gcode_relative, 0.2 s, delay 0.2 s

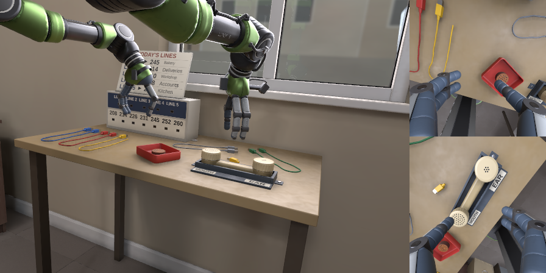R 478 -233 936, 1 0 -100, -75 -66 -1, 85, tips 0 -52 145, 12 51 147, -12 50 147. L 488 116 938, 0 0 -100, 34 -94 0, 60, tips 0 39 145, 12 -38 147, -12 -38 147. Base. Camera -194 -509 1066, 86 46 -21, 49 -87 8

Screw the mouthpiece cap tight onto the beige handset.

T1 G91 G1 X-3.2 Y-9.0 Z4.1 A0.0 B0.0 C0.0 S85.5
T2 G91 G1 X0.0 Y0.0 Z0.0 A0.0 B0.0 C0.0 S60.2
